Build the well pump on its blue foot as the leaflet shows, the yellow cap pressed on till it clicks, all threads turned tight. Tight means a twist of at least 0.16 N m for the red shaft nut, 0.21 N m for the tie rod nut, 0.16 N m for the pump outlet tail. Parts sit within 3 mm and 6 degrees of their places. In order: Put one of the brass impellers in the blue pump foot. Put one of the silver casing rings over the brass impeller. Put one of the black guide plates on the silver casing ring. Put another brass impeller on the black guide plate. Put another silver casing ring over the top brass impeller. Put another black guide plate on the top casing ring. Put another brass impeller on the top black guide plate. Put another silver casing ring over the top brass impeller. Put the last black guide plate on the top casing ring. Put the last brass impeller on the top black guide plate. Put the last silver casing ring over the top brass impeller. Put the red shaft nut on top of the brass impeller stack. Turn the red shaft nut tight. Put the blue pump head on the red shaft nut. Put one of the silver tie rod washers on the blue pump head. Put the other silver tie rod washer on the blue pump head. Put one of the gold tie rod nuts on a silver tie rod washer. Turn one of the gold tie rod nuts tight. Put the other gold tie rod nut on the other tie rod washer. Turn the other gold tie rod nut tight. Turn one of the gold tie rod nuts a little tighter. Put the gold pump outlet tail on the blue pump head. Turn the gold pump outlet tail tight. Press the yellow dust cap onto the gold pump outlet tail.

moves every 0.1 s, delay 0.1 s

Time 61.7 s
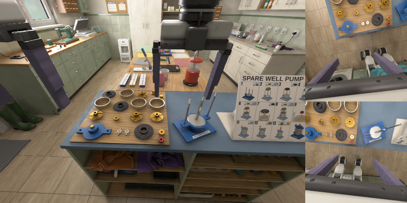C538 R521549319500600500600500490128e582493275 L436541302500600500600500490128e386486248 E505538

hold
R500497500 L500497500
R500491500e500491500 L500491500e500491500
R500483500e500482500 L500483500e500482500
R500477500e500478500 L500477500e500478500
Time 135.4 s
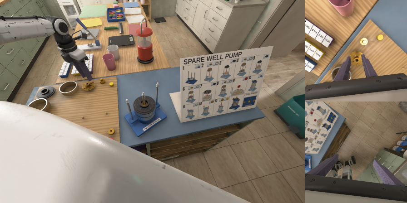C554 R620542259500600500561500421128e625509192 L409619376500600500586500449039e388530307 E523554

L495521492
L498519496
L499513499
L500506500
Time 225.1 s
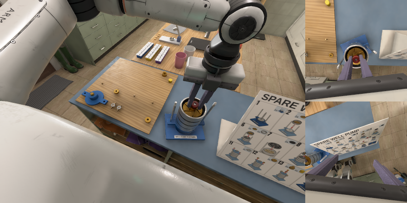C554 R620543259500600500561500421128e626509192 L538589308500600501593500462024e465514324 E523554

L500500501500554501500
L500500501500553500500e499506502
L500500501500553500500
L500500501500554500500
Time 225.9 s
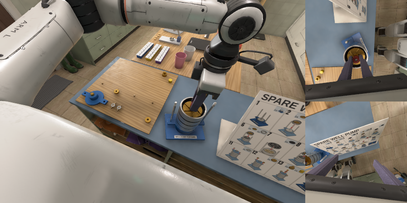C554 R620543259500600500561500421128e626509192 L538589308500600500458500409024e465520325 E523554

L500500501500554500500
L500500501500553500500
L500500501500553500500e502502500
L500500501500554500500
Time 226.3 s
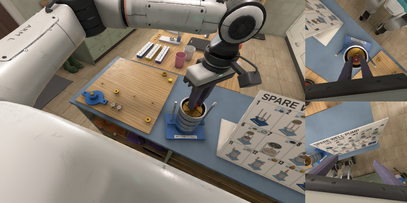C554 R620543259500600500561500421128e626509192 L538589308500600500405500468024e465523326 E523554

L500500501500554500500
L500500501500553500500
L500500501501553500500e501502500
L500500501501554500500
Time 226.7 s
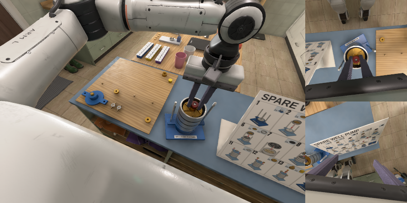C554 R620543259500600500561500421128e626509192 L538589308500600500412500547024e465525326 E523554

L500500501500554500500
L500500501500553501500e500501500
L500500501500550500511
L500500501500532500500
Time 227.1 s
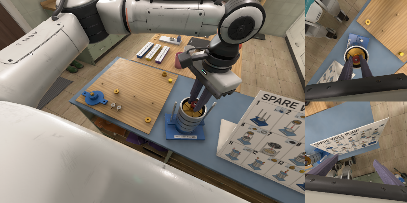C554 R620543259500600500561500421128e626509192 L538589308500600500473500596024e465526326 E523554

L500500501500512500500
hold
hold
hold
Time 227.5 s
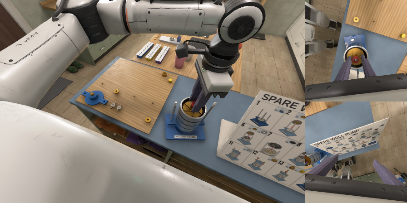C554 R620543259500600500561500421128e626509192 L538589308500600500502500600035e465527326 E523554

hold
L500500499500477500500
L500500499501454500500
L500500500501446500500e501494499
L500500500500445500500
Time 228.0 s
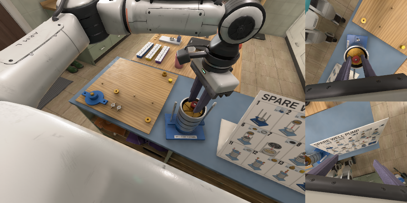C554 R620543259500600500561500421128e626509192 L538589308500600500469500595035e465527326 E523554

L500500500500444500500
L500500501500445500500e501495499
L500500500500445500500
L500500500500445499500
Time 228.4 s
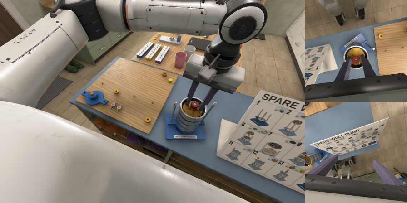C554 R620542259500600500561500421128e626509192 L538589308499600500409499541035e465524325 E523554

L500500500500445500500e498495500
L500500500500445500500
L500500500500445500500
L500500500500445500500e499493499
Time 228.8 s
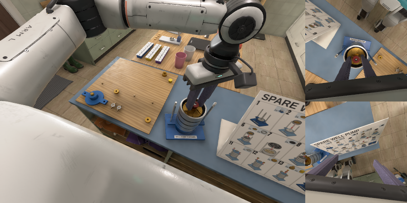C554 R620543259500600500561500421128e626509192 L538589308500600500409500459035e465523325 E523554

L500500500500445500500
L500500500500445500500
L500500500500445500500e501492498
L500500500500446500500
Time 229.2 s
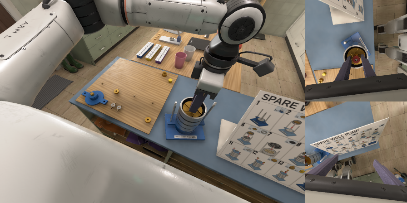C554 R620543259500600500561500421128e626509192 L538589308500600500469500405035e465520325 E523554

L500500500500446500500
L500500500500445500500
L500500500500445500500e500492498
L500500500500445500500
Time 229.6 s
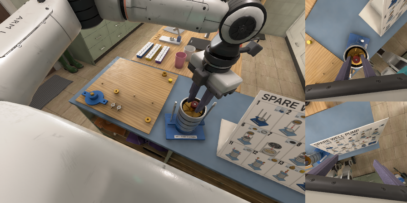C554 R620542259500600500561500421128e626509192 L538589308500600500549500413035e465517324 E523554

L500499500500445500500
L500500500500445500500e500492498
L500500500500445500500
L500500500500449500481
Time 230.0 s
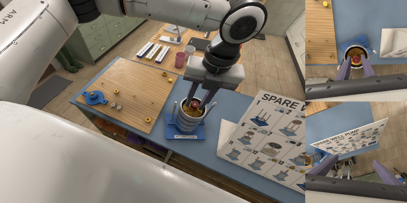C554 R620542259500600500561500421128e626509192 L538589308499600500598501478035e465514323 E523554

L500500499500469499500e500493498
L500500500500494499500
L500500500500522500500
L500500500500543500500
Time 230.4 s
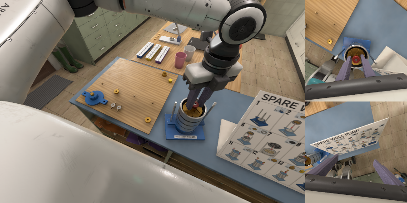C554 R620543259500600500561500421128e626509192 L538589308500600500597500524025e465511323 E523554

L500500500500553500500
L500500500500554501500e502506501
L500500500500554501500
L500500500500554500500
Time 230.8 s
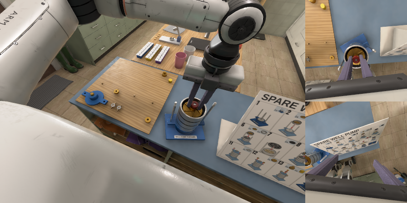C554 R620543259500600500561500421128e626509192 L538589308500600500588500453025e465515324 E523554

L500500500500555500500e499507502
L500500500500555501500
L500500500500554501500
L500501500500554500500e500505501
